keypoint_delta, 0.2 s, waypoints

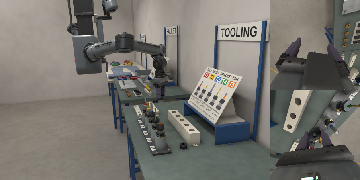R 146 386 1336, 0 100 -1, -62 0 -78, 41. L -357 337 2223, 0 100 0, 97 0 -25, 94. Base. Camera 1446, -1 25 97, 100 5 0

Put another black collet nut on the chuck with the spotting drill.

R464501533488500496511500505 L500500500 B500500500
